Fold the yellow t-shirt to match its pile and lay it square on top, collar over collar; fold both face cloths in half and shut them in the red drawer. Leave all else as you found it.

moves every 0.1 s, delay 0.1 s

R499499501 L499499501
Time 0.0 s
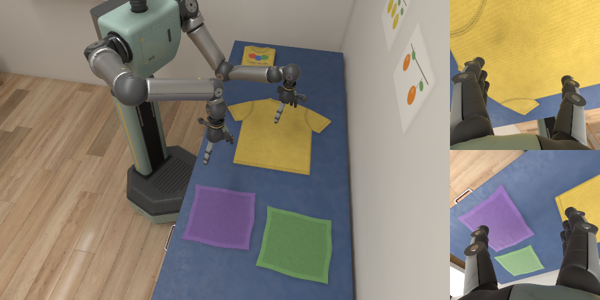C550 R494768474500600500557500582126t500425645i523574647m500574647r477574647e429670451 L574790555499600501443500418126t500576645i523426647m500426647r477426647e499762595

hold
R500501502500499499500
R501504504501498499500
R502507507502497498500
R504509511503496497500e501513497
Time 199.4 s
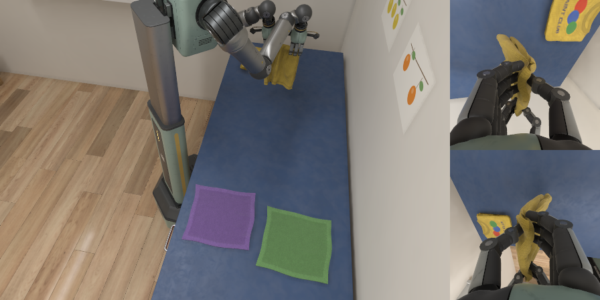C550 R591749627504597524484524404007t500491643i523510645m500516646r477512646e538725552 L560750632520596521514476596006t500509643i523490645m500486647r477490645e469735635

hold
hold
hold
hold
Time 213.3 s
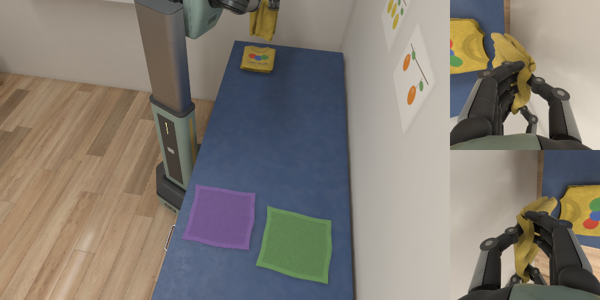C550 R574750746510592538485539409007t500491643i523509645m500516646r477511646e530695641 L543751751524590536511461591005t500509643i523490645m500486647r477491645e455717682

R499508497 L499508498
R499510496 L499510498
R498513495 L499512496
R498513494 L499513495
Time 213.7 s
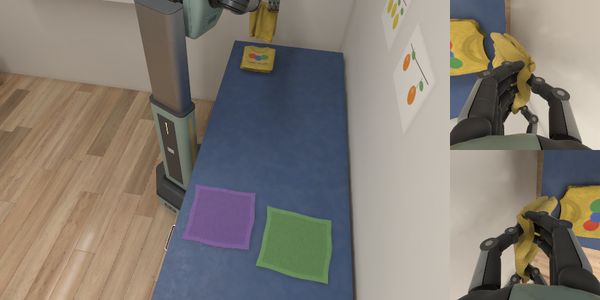C550 R574754746510592538486539409007t500491643i523509645m500516646r477511646e530695641 L543755751524590536511461591005t500509643i523490645m500486647r477491645e454717682

R498511493 L499512495
R498509492 L498510494
R498507489 L497507491
R498505487 L497506488500501500500
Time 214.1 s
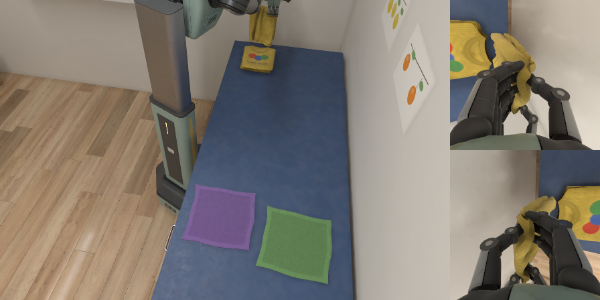C550 R573760744509592538486539409007t500491643i523509645m500516646r477511646e529698640 L543761749524590536511461591005t500509643i523490645m500486647r477491645e452719681

R497505483e497518489 L497504485
R497503481e497522485 L496504481
R496503479e496523484 L496503479
R496503478e496521484 L496504479
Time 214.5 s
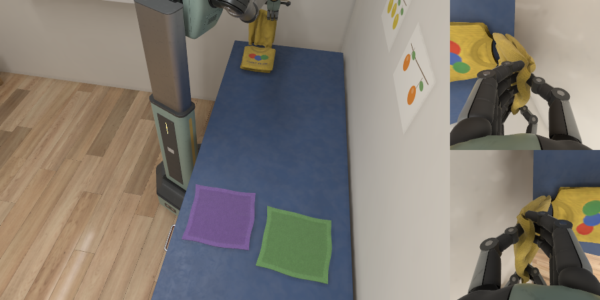C550 R572763738510592538486539409007t500491643i523509645m500516646r477511646e526707634 L541763743524590535512461591005t500509643i523490645m500486647r477491645e449722678

R496504479e497518484 L496504480
R496505481e498515485 L495505480
R497506482e498513487 L496505482499499500500
R497506481e498513486 L496507482
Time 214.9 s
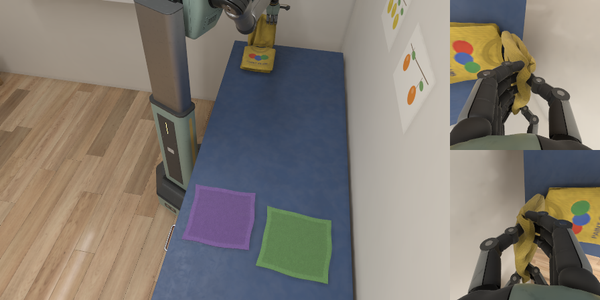C550 R571765729510592538486539409007t500491643i523509645m500516646r477511646e524717626 L540765734524590536512461591005t500509643i523490645m500486647r477491645e446726675

R496506482e497512487 L496507482
R496508482 L495508482
R496508482 L496508482
R497508483500499500500e499510487 L496509483500499500500
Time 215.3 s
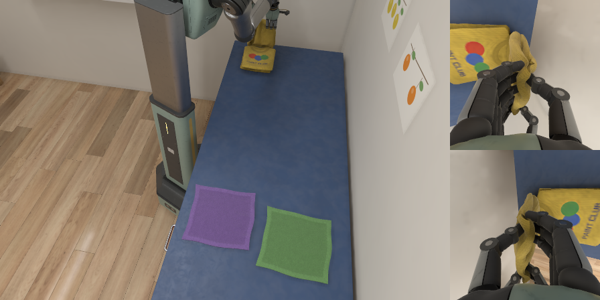C550 R570768722509592538486539409007t500491643i523509645m500516646r477511646e522723619 L539769727524591535511462592005t500509643i523490645m500486647r477491645e443729672

R497508484 L496509483
R497509484 L497509483
R497509483 L496509483
R497509484e499508487 L496509484500499500500
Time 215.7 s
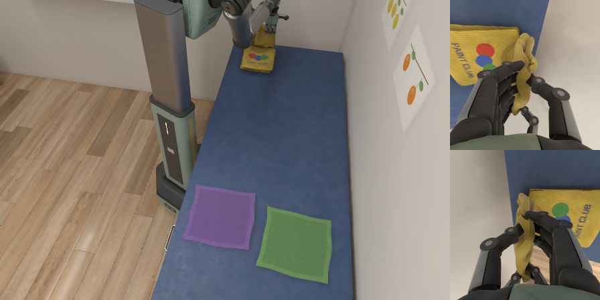C550 R569772715509592538487539409007t500491643i523509645m500516646r477511646e521728612 L538773720523591535511462592005t500509643i523490645m500486647r477491645e439731670

R496509485500499500500e501508487 L496510485
R496510486 L497510485
R497510486 L497511486
R497510486 L497511486
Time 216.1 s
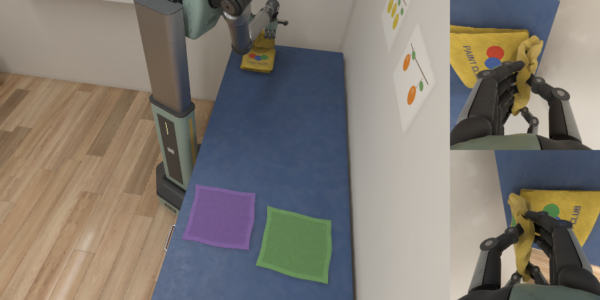C550 R567777709509592538488539409007t500491643i523509645m500516646r477511646e519732606 L537778713523591536510462592005t500509643i523490645m500486647r477491645e436732669

R497510486500499500500 L496511487500499500500
R497510487 L497510487
R497510488 L497511487e497502496
R497511488 L497512487e497502495
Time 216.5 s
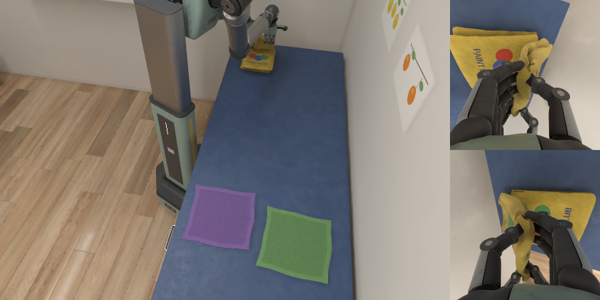C550 R567782703508592538489539409007t500491643i523509645m500516646r477511646e516734601 L536783707523591536509461592005t500509643i523490645m500486647r477491645e434733669

R497511488 L497512487e497502497
R497510488500499500500 L497511488500499500500
R497510489 L497511488
R497511489 L497511489
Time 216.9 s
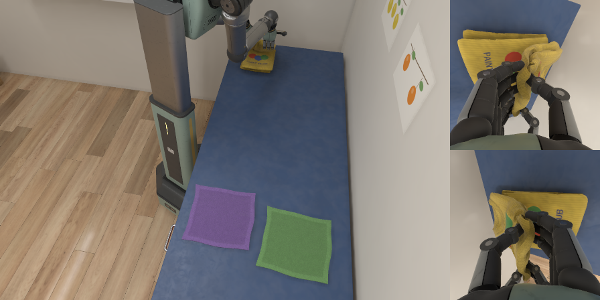C550 R566787698508592538489539409007t500491643i523509645m500516646r477511646e514736597 L535789702522591536508462592005t500509643i523490645m500486647r477491645e433734668

R497512489 L497511490
R498511490500499500500 L498512489500499499500
R497510490 L498511489
R497510489 L497511489500499500500
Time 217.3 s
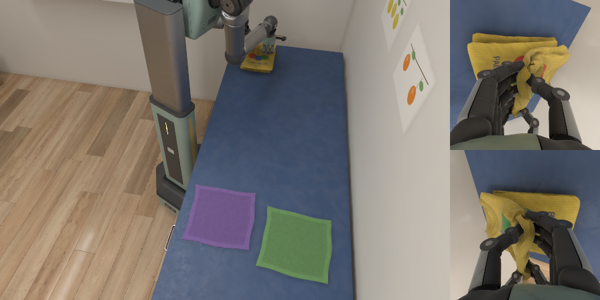C550 R565792694508592538490539408007t500491643i523509645m500516646r477511646e512737594 L534794698522591536507462592005t500509643i523490645m500486647r477491645e432734667

R498510490 L497511488
R498510490500499500500 L498510489
R497509491 L498509490500499500500
R498507492 L498508492
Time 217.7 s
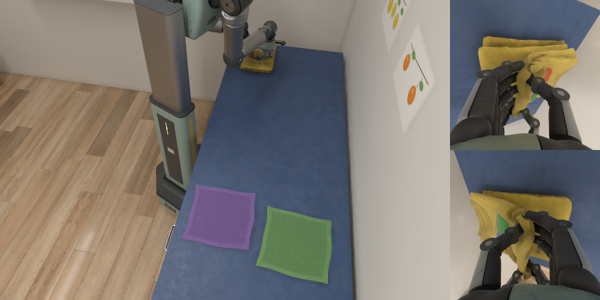C550 R565797690507592538491539408007t500491643i523509645m500516646r477511646e510738591 L533799693522591536507461592005t500509643i523490645m500486647r477491645e431734667

R498505494 L498505494
R498503496500499500500 L498503496
R499501498 L499502497
hold
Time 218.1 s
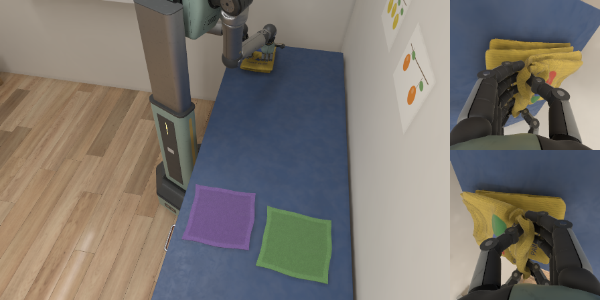C550 R564800687507592538492539408007t500491643i523509645m500516646r477511646e508739590 L533802691522591537506461592005t500509643i523490645m500486647r477491645e431735666

hold
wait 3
R499499500
R499499501 L499499500
hold
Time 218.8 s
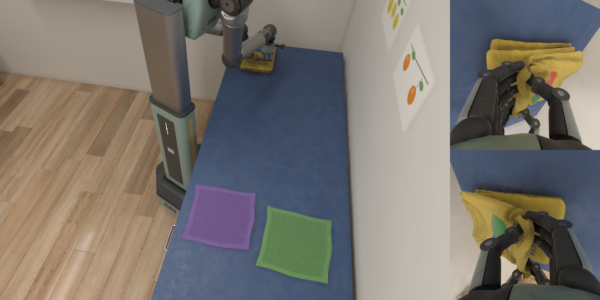C550 R564800688507592538492539408007t500491643i523509645m500516646r477511646e509739590 L533802690521591536506462592005t500509643i523490645m500486647r477491645e432735666

hold
L499499499
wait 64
R499500499
R499500498501500499500 L499500498501499500500
R499501496502500499500e501501495 L499501497501498500500
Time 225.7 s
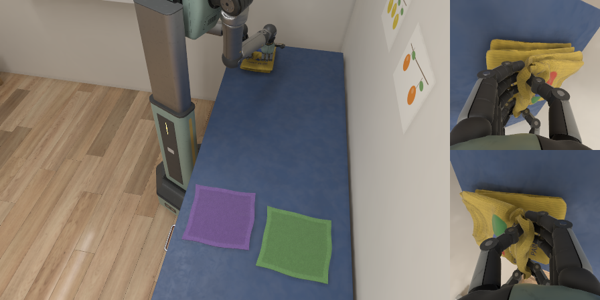C550 R564800688507592538492539408007t500491643i523509645m500516646r477511646e509739590 L533802691521591536506462592005t500509643i523490645m500486647r477491645e432735666

R499501495e501501494 L498501495501499500500
R499501494501500500500e500501495 L498501494502500499500
R498502494502500500500e498501496 L498502494
R498502494 L498502495501500500500
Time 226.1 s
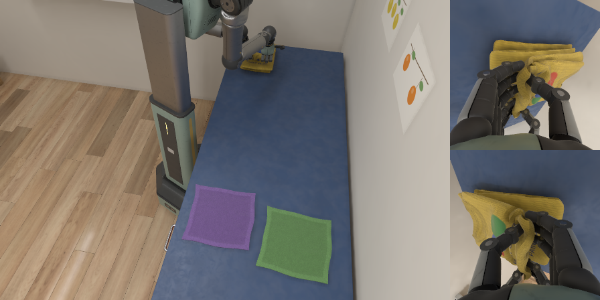C550 R564801686508591540493540409007t500491643i523509645m500516646r477511646e508739587 L532803689521590539504460591005t500509643i523490645m500486647r477491645e432734667

R498502494501500500500 L498502494501499500500
R498501495502500500500 L498502493
R498502494 L498501494502500500500
R498502493501500500500 L498501494
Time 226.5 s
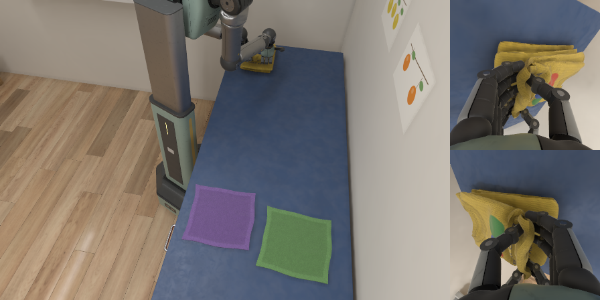C550 R563802684508590542493543410007t500491643i523509645m500516646r477511646e506740585 L532804687521589540503458591005t500509643i523490645m500486647r477491645e432734667

R499501494501500500500e500502495 L499502494501500500500
R499501495502500500500e500502494 L499502494501500499500
R499502494e498501496 L499501495502500499500
R498501495501500500500 L498500496
